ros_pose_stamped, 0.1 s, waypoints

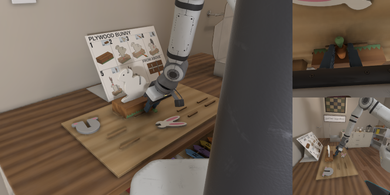R 632 154 38, 39 33 -86, -64 77 0, 26. Camera -153 210 473, 89 -4 -45, -4 -100 1
pose: {position: {x: 0.6320, y: 0.1537, z: 0.0381}, orientation: {x: -0.329, y: 0.906, z: 0.090, w: 0.249}}
gripper: {position: 0.0260}

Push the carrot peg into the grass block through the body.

pose: {position: {x: 0.6319, y: 0.1536, z: 0.0376}, orientation: {x: -0.330, y: 0.907, z: 0.092, w: 0.244}}
gripper: {position: 0.0371}
